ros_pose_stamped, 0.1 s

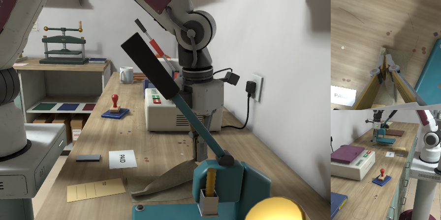R 535 -125 68, 12 7 -99, 49 -87 0, 1. Camera 388 -672 345, 11 95 -30, 99 -10 4
pose: {position: {x: 0.5349, y: -0.1248, z: 0.0683}, orientation: {x: -0.965, y: -0.254, z: -0.069, w: 0.019}}
gripper: {position: 0.0015}

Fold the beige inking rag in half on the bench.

pose: {position: {x: 0.5539, y: -0.1590, z: 0.0604}, orientation: {x: -0.984, y: -0.163, z: -0.071, w: 0.013}}
gripper: {position: 0.0000}
